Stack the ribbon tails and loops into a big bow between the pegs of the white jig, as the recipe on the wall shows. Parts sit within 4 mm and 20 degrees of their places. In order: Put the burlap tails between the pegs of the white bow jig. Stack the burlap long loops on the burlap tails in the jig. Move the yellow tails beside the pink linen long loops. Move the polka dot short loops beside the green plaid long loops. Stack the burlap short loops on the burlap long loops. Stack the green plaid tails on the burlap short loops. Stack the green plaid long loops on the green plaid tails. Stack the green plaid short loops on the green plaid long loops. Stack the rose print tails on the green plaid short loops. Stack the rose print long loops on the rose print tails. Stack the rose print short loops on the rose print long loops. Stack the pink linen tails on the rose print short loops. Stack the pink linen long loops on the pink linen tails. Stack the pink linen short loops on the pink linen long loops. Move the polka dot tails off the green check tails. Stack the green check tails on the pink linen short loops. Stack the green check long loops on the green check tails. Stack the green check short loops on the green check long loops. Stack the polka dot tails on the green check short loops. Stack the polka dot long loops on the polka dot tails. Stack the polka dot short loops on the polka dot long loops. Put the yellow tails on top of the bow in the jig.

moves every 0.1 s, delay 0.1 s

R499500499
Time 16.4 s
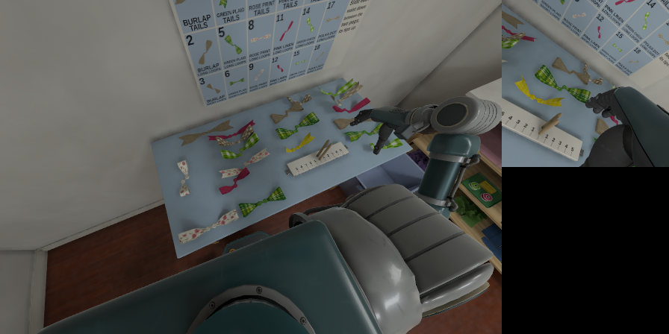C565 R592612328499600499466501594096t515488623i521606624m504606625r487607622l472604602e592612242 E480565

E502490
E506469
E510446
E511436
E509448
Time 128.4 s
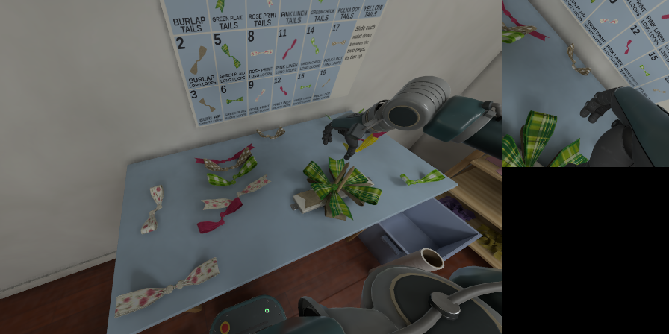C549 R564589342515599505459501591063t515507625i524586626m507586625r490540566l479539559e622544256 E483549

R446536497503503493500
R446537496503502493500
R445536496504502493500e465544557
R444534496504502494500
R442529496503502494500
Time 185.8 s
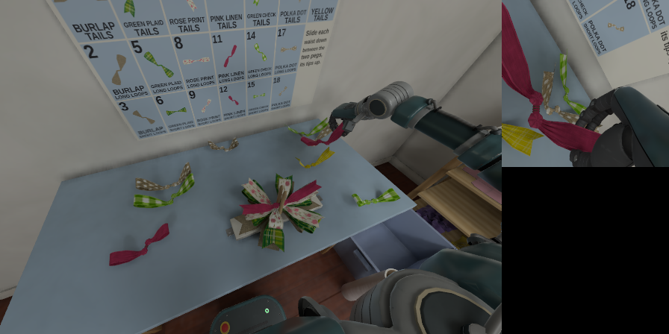C549 R583598376527594520448496586024t515525624i524563625m507565625r490542556l478542551e617553273 E483549

R455482459500478500500
R455483458500479501500
R455484458499479501500
R455484459499478500500
R455485459499478500500
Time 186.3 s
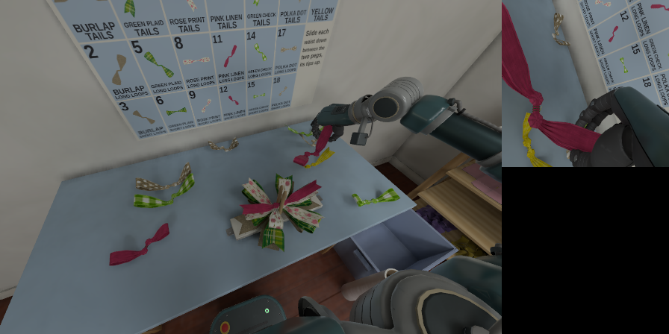C549 R560589356517594529420496560024t515525624i524563625m507565625r490542556l478542551e620552265 E483549

R454485459499479501500
R454486459499481501500
R455488460500484501500
R461493465500489500500
R469498472499494500500
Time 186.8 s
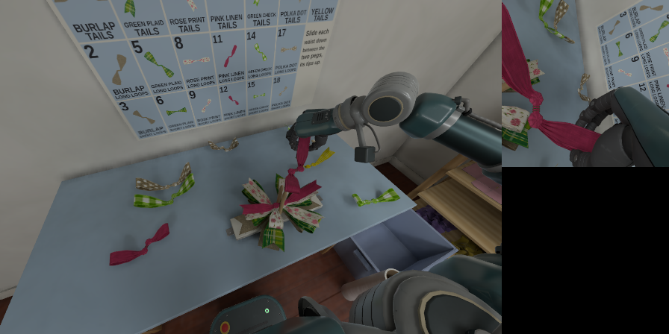C549 R539582337507594532405496532024t515525624i524563625m507565625r490542556l478542551e620551265 E483549

R481505483
R491510492500499501500
R498508497
hold
R499500499
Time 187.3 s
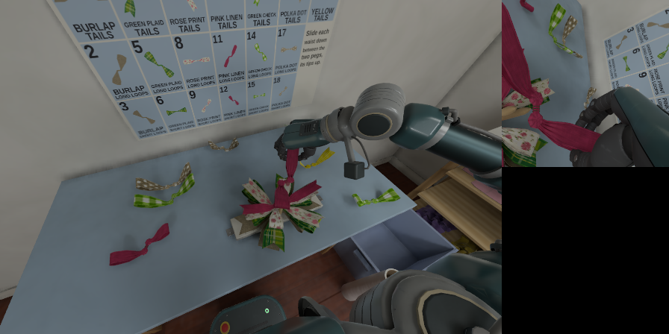C549 R530585330504595532404495527024t515525624i524563625m507565625r490542556l478542551e619552267 E483549

hold
hold
hold
R499500496499500500500
R498502495499500501500
R498504495
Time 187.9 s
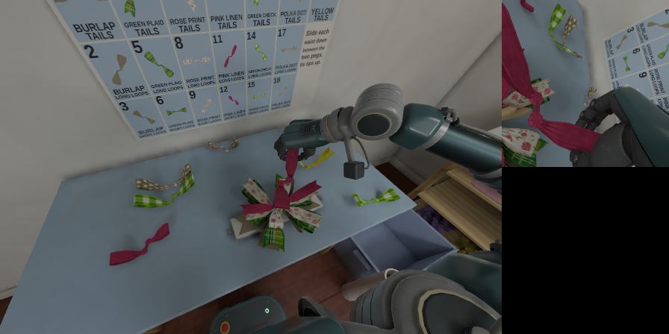C549 R530585330504595532404495527024t515525624i524563625m507565625r490542556l478542551e619552267 E483549

R498507496
R499511497
R499515499499500500500
R499518499
R499520499
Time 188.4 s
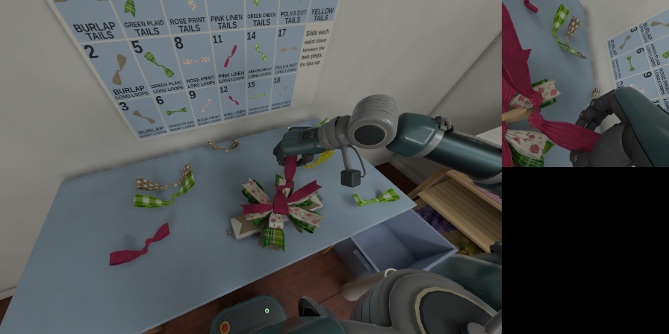C549 R529590328503595531404495527024t515525624i524563625m507565625r490542556l478542551e619552266 E483549

R499525498
R499529498
R499529499
R499526499
R499521498
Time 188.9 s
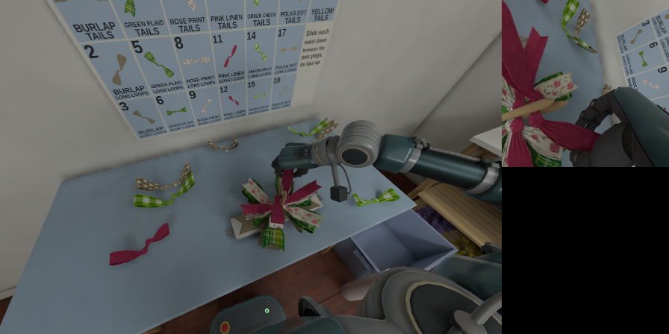C549 R530603328503595530404495527024t515525624i524563625m507565625r490542556l478542551e620552266 E483549

R499515498
R499509499
R499506499
hold
hold
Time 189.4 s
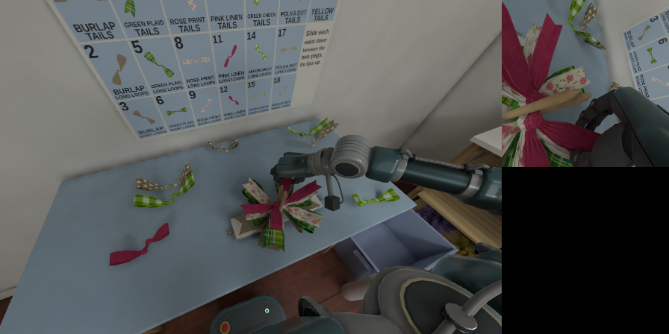C549 R530611328503595530404495527024t515525624i524563625m507565625r490542556l478542551e619553266 E483549

hold
Rt502515497i499492498m499493498
R499500499t499500500i500499500m500499500
Rt500499500i500501500m500501500
Rt500499500i500502500m500502500
R499499498t500499500i500502500m500502500
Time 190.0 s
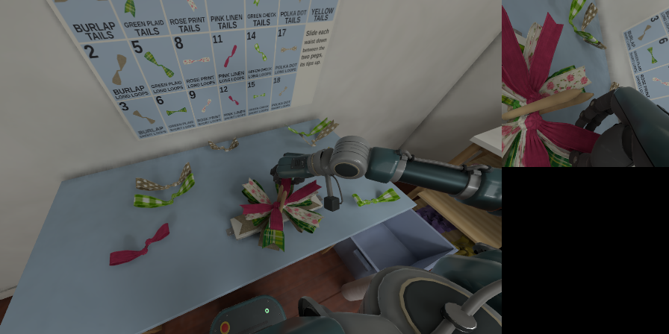C549 R530611328503595530404495527028t514523625i524564626m507566626r490542556l478542551e619553267 E483549

R499497498t500498500i500503500m500503500
R499492499t500493500i500509500m500508500r500500503l500499503
R499487499t500489500i500514500m500513500r500499503
R499478499i500513500m500512500r500498507l501498506
R497470498l500499503
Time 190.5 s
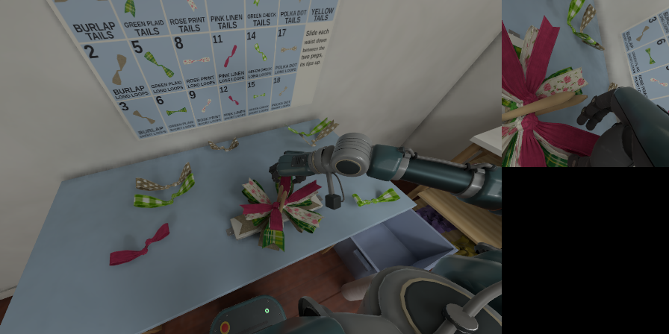C549 R529608328503595530404495527044t514516625i524574626m507575626r490542558l478541553e619552266 E483549

R483468498500502500500r500500504l500500503
R466472497499504500500r500500502l500500502
R449481497499508500500r500500502
R439489497498511500500r500500502
R434495496498514500500l501500501e447514575
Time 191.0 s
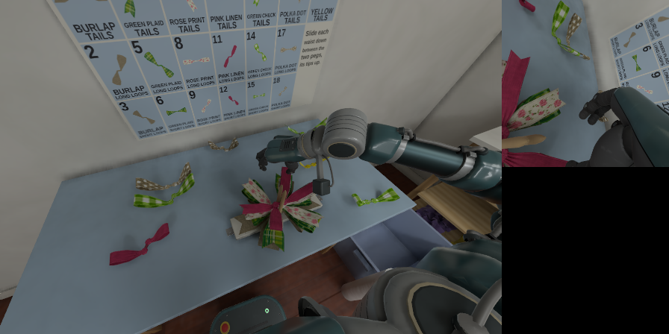C549 R517595328505596529405495532057t514511625i524582626m507583626r490540564l478540558e614555280 E483549

R434497495498516501500e436510570
R435498492498517501500e425508563
R435499489497517501500l500499501e418506553
R436500485498516501500e414503542
R437499481498516502500e413500530
